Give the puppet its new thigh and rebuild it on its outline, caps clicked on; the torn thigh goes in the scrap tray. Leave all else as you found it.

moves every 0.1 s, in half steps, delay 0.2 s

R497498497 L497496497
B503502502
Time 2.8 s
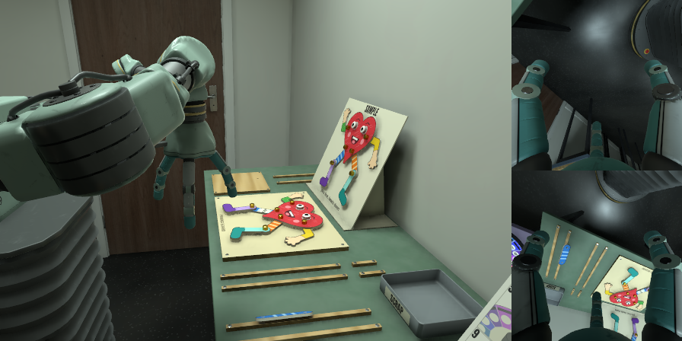C519 R470567405500600500492500600142t500418647i571541647m429541647e459521337 L395576553500600500508500400142t500582647i571459647m429459647e442528504

B511509509
B521518517
B531527525
B539534532
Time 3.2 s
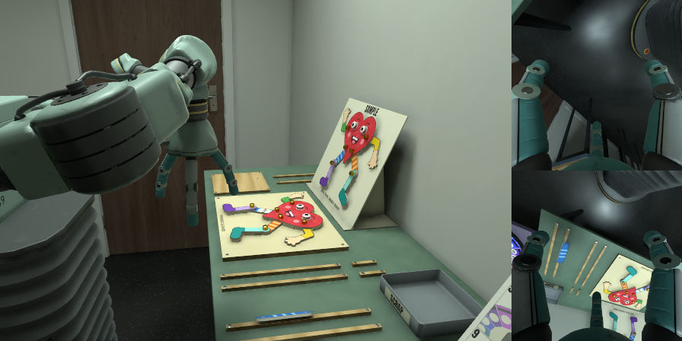C519 R473567410500600500490500599142t500418647i571541647m429541647e464521343 L395575557500600501511500401142t500582647i571459647m429459647e444528510

L503504509 B545539537
B547541538
B546541538
B543539536
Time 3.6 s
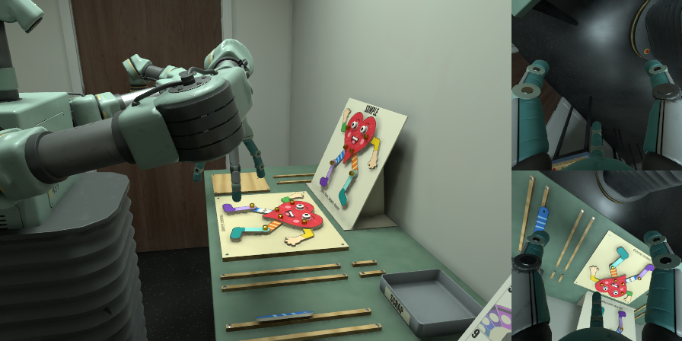C519 R488567437500600500481500598142t500418647i571541647m429541647e481521364 L397576576499600500519500402142t500582647i571459647m429459647e448529528

B539534532
B532527526
B522519519
B511510510
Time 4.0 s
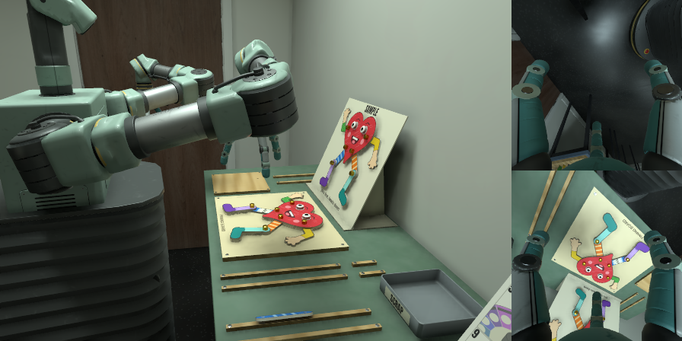C519 R500567468500600499471501596142t500418647i571541647m429541647e501521395 L395576597500600499529500404142t500582647i571459647m429459647e451528556

hold
hold
hold
hold
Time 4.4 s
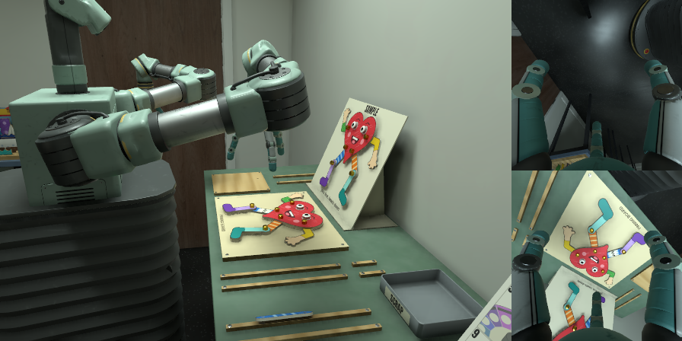C519 R502567475500600500469500595142t500418647i571541647m429541647e507521405 L394576601500600500532500405142t500582647i571459647m429459647e451528565

hold
hold
hold
hold
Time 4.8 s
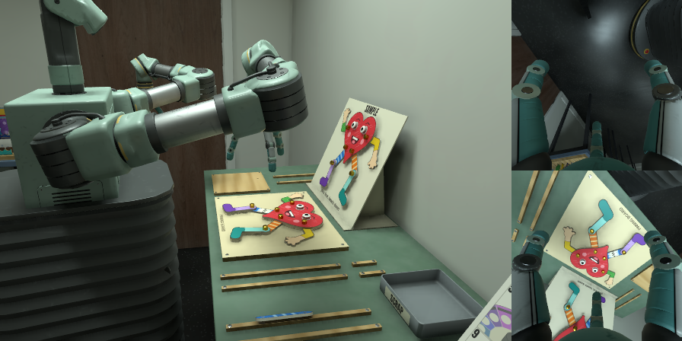C519 R502567475500600499469500595142t500418647i571541647m429541647e507521406 L394576602500600500532500405142t500582647i571459647m429459647e452529564

R497496494
hold
hold
R499498496t500501500i499500500m501500500
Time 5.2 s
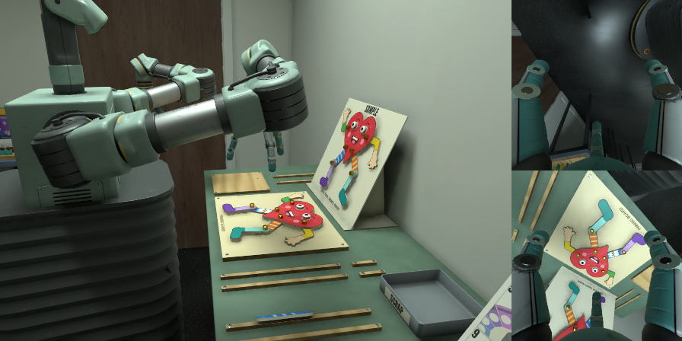C519 R502567475500600500469500595142t500418647i571541647m429541647e507521406 L394576601500600500532500405142t500582647i571459647m429459647e452528564

R498498483499492499500t500509500i492496500m508496500
R497498465499484499500t500512500i490494500m510494500
R497500440496472496500t500511500i491494500m509494500
R497500421496464496500t500507499i491495499m509495499
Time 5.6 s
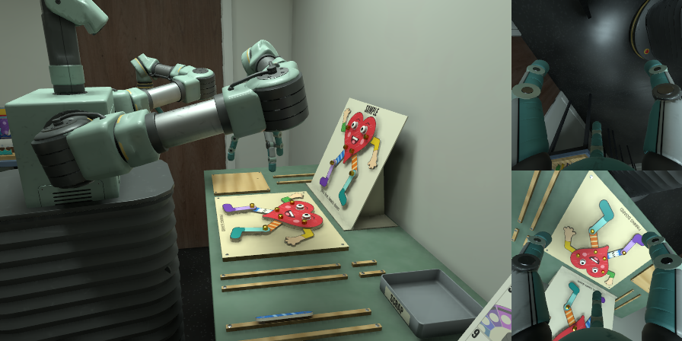C519 R502567473501600499466501594131t500427647i563537647m437537647e507520404 L394576602500600500532500405142t500582647i571459647m429459647e452528564

R496502408495456494500t500506500i491495500m509495500
R497504402495454494500t500505500i491495500m509495500
R497506399492452494500t500506500i490494500m510494500
R497508399492452494500t500507500i490494500m510494500
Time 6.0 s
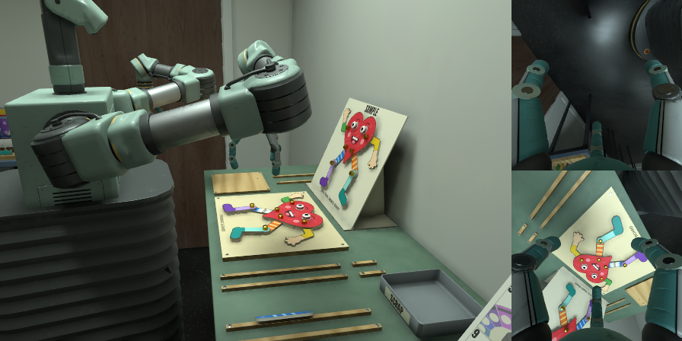C519 R502568461503600497448504586110t500435647i554531647m446531647e507519396 L394576601500600500532500405142t500582647i571459647m429459647e452528564

R498508398490452495500t500508500i490494500m510494500
R500508400490452495500t500508500i490494500m510494500
R500510400490452495500t500508500i490494500m510494500
R500512400489452494500t500508500i496497500m504497500
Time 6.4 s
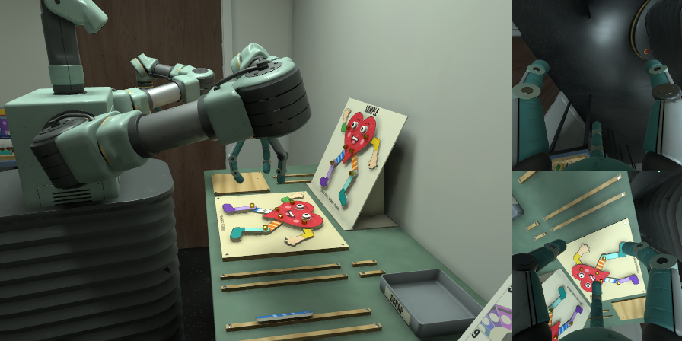C519 R502569445508600494427510568086t500444647i542524647m458524647e504518381 L394576601500600500532500405142t500582647i571459647m429459647e451528564

R500516400487452495500t500509500i496498500m504498500
R501518401487452495500t500507500i499500500m501500500
R501520401487452498500t500511498i483490495m517490495
R501522401487452498500t500503500i499499500m501499500
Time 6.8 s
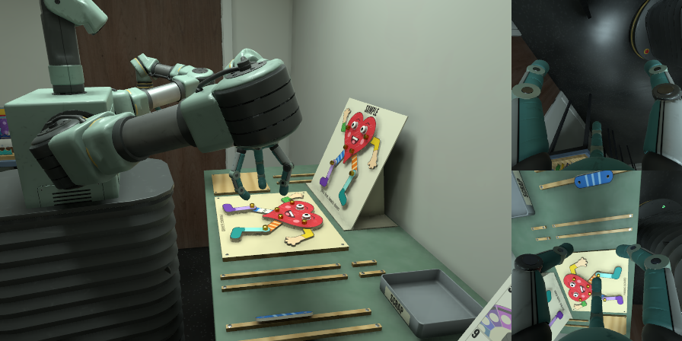C519 R502572429513599491412516545068t500454647i535520647m465520647e499517366 L394576601500600500532500405142t500582647i571459647m429459647e451528564

R504524401486452499500t500510498i490494497m510494497
R504528401485452498500t500500501i507504502m493504502
R505532403485452498500
R507536401485454498500
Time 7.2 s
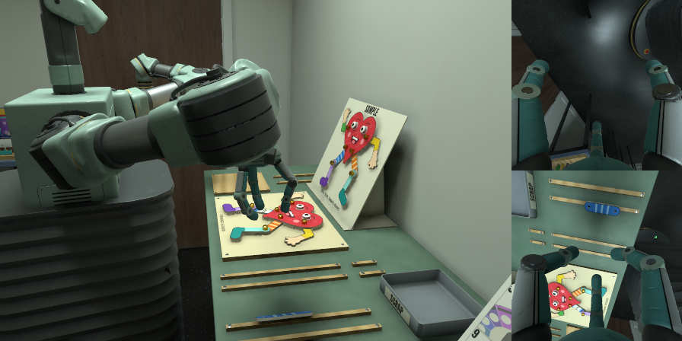C519 R503576412517598488403519518049t500464645i526515645m474515645e491519351 L394576601500600500532500405142t500582647i571459647m429459647e452528564

R508544403485454498500
R511552403483454499500
R515566404483454499500
R520578407483454499500
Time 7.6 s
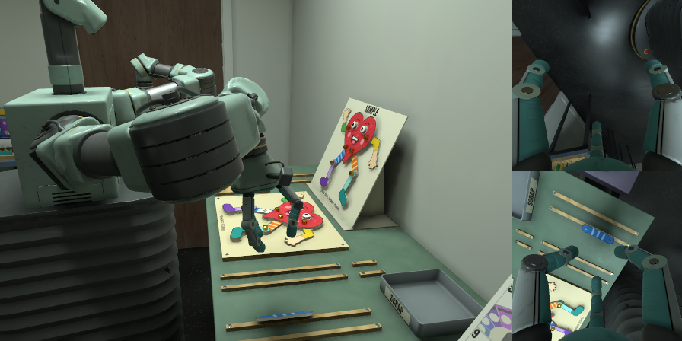C519 R505582396521597485403520490061t500461647i533519647m467519647e481524337 L394576601500600500532500405142t500582647i571459647m429459647e452528564

R524592423486460499500
R526598440487470501500
R523588463492480500500
R518570481
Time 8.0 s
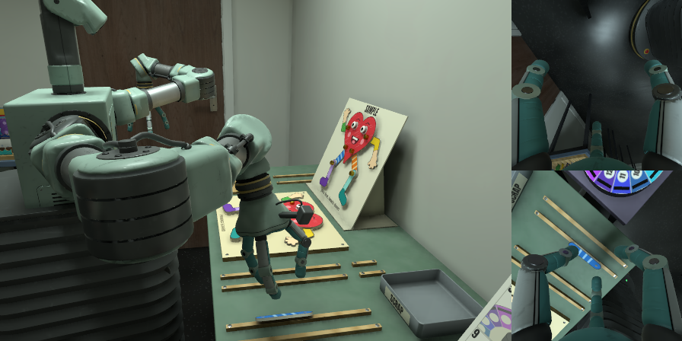C519 R509596382525595482408518464061t500461647i533519647m467519647e471533327 L394576601500600500532500405142t500582647i571459647m429459647e452528564

R512542492
hold
R500504500500500500500
hold
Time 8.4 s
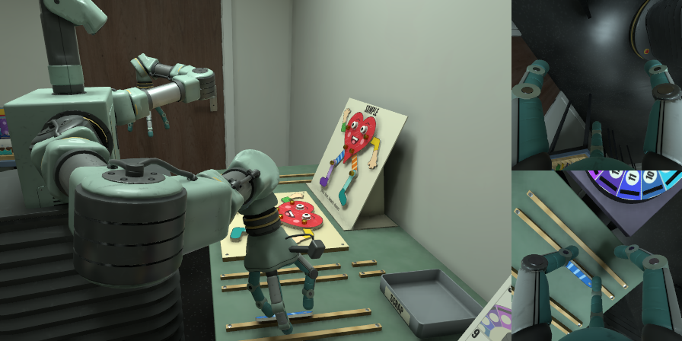C519 R512607378526595481411516458061t500461647i533519647m467519647e469538325 L394576601500600500532500405142t500582647i571459647m429459647e452528564

hold
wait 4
R497494500
hold
R497494500
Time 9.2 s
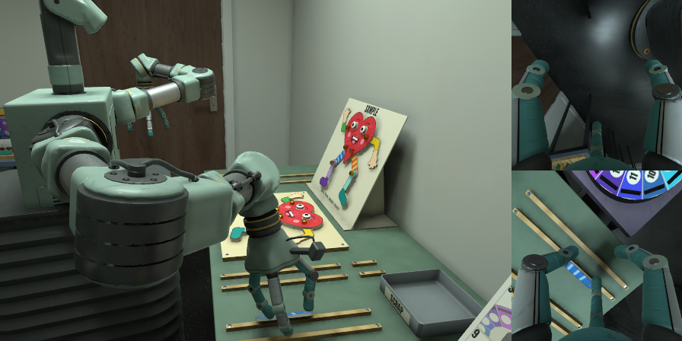C519 R512608378526595481411516458061t500461647i533519647m467519647e470539326 L394576601500600500532500405142t500582647i571459647m429459647e452528564

hold
hold
R497504503
R496512504
R496520504e512498510
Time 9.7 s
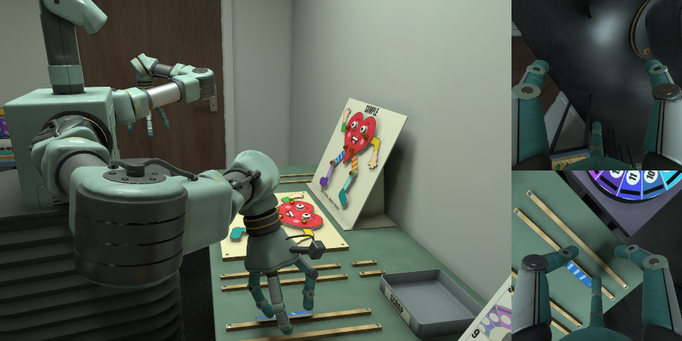C519 R512607378526595481411516458061t500461647i533519647m467519647e470538325 L394576601500600500532500405142t500582647i571459647m429459647e452528564

R497524503
R499522501
R496520501
R494514505
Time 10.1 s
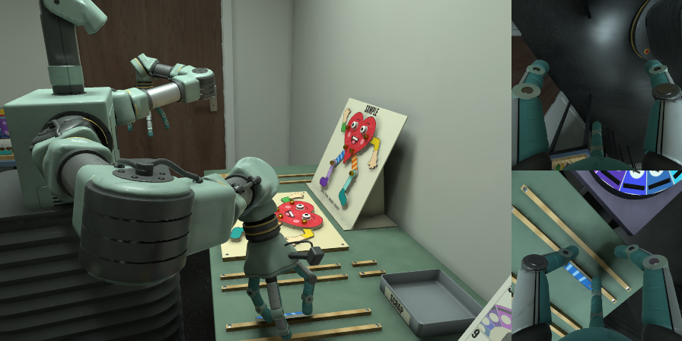C519 R512611379526595481411516458061t500461647i533519647m467519647e471538326 L394576601500600500532500405142t500582647i571459647m429459647e452529564

R490508512
R488504519
R486502524
R488502528
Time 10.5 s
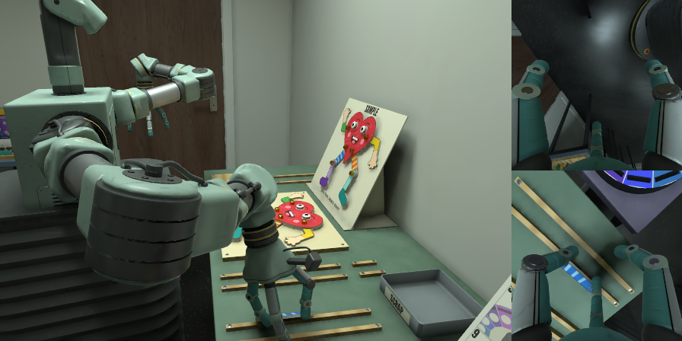C519 R511613380526595481411516458061t500461647i533519647m467519647e473539328 L394576601500600500532500405142t500582647i571459647m429459647e452529564

R490502528
R492506527
R493510525
R495510527
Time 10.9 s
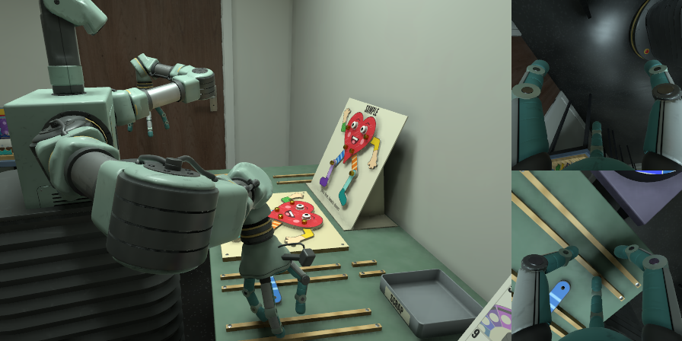C519 R509614384526595481411516458061t500461647i533519647m467519647e476539330 L394576601500600500532500405142t500582647i571459647m429459647e452529564

R499506528m495501501
R502502528
R502494526m499500500
R498478518503500503500
